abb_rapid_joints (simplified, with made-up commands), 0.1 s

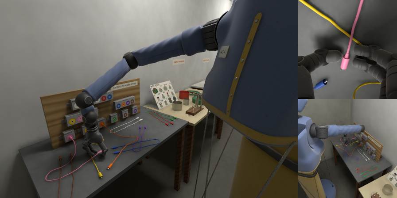R joints 73 44 -104 92 -68 -14 166, 718 -320 3, -3 -5 -100, 88 -48 0, 22, tips 0 -23 158, 15 21 160, -15 21 160. Torso joints 880. Base. Camera 501 461 610, -13 -94 -31, -99 13 0
MoveAbsJ [72.8,43.7,-103.8,91.6,-67.7,-14.1,166.1], v10, fine, tool0;
g_MoveTo 21.6;
Set_thumb [0.0,-23.0,158.4];
Set_index [15.2,21.0,159.7];
Set_middle [-15.2,21.2,160.1];
Set_torso [880.2];
Set_base [0.0,0.0,0.0];

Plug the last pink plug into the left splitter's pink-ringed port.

MoveAbsJ [72.8,43.6,-103.8,91.3,-67.7,-13.9,165.9], v20, fine, tool0;
g_MoveTo 16.8;
Set_thumb [0.0,-19.0,158.4];
Set_index [15.2,17.8,160.6];
Set_middle [-15.2,17.2,160.1];
Set_base [-0.1,0.0,0.0];
